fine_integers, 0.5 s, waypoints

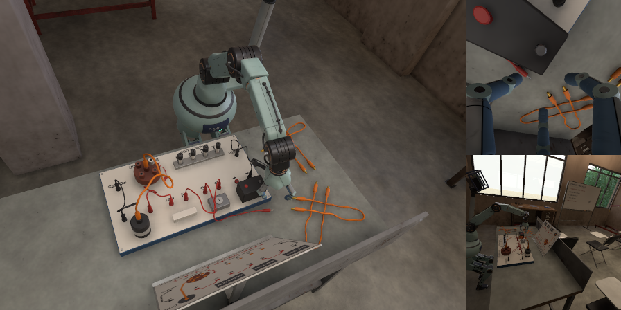R 591 -22 92, 2 17 -99, -2 99 17, 74, tips 0 -45 147, 39 22 147, -39 22 147. Base. Camera 1017 -499 1047, -52 33 -79, 42 90 10
59059,-2184,9211,-315,31051,2628,7379,0,-4483,14674,3932,2223,14690,-3881,2215,14678,0,0,0

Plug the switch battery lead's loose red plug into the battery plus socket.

59849,-1810,2588,-1060,31254,2740,7316,0,-4485,14678,3927,2212,14697,-3875,2204,14685,17,2,0
